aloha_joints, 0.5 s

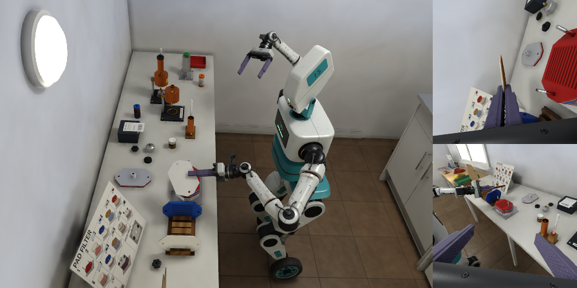R joints 92 131 -54 109 -24 91 -30, 228 -407 390, 55 67 -50, 62 -73 -28, 128. L joints 67 54 -76 125 6 -58 12, 602 152 208, 94 -22 -26, -33 -37 -87, 3. Torso joints 312. Base. Camera 755 1380 1553, -15 -72 -68, -99 14 7
[1.169, 0.950, -1.333, 2.185, 0.105, -1.008, 0.215, 0.02, 1.606, 2.279, -0.947, 1.906, -0.414, 1.593, -0.524, 1.00, 0.312, 0.000, 0.000, 0.000]

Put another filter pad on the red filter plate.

[1.009, 0.917, -1.446, 2.138, -0.430, -0.808, 0.238, 0.00, 1.606, 2.278, -0.946, 1.906, -0.413, 1.593, -0.523, 1.00, 0.311, 0.000, 0.000, 0.000]
